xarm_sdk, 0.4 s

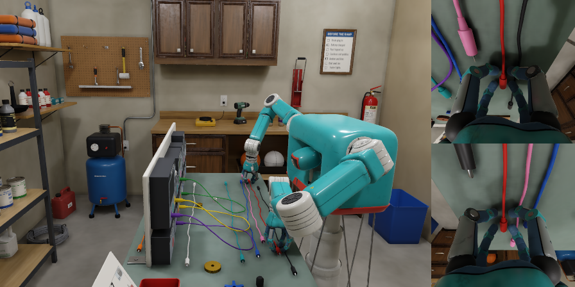R 208 -491 15, -2 -21 -98, 64 -75 15, 30, tips 0 -21 123, 21 0 123, 0 22 123, -22 0 123. L 268 162 14, 2 19 -98, -76 -64 -14, 28, tips 0 18 122, 19 0 122, 0 -23 123, -23 0 123. Base. Camera 627 1115 626, -14 -96 -24, -99 14 2
right.set_servo_cartesian([207.9, -491.3, 15.4, 171.2, 8.8, 38.9])
right.set_gripper_position(202)
right.move_thumb(0.0, -21.2, 122.6)
right.move_index(21.4, 0.0, 122.8)
right.move_middle(0.0, 22.2, 123.2)
right.move_ring(-22.4, 0.0, 123.5)
left.set_servo_cartesian([267.8, 161.9, 13.8, -172.1, 7.4, -49.1])
left.set_gripper_position(189)
left.move_thumb(0.0, 18.3, 121.7)
left.move_index(18.6, 0.0, 122.1)
left.move_middle(0.0, -23.1, 123.4)
left.move_ring(-22.9, 0.0, 123.3)
base.move(0.0, 0.0, 0.0)

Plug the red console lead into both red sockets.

right.set_servo_cartesian([208.4, -491.9, 14.5, 171.0, 8.8, 38.9])
right.set_gripper_position(123)
right.move_thumb(0.0, -14.5, 123.1)
right.move_index(14.7, 0.0, 123.3)
right.move_middle(0.0, 15.0, 123.3)
right.move_ring(-13.7, 0.0, 123.6)
left.set_servo_cartesian([267.6, 162.6, 12.8, -172.2, 7.4, -50.1])
left.set_gripper_position(117)
left.move_thumb(0.0, 13.6, 123.6)
left.move_index(13.9, 0.0, 123.8)
left.move_middle(0.0, -14.3, 123.4)
left.move_ring(-15.2, 0.0, 123.3)
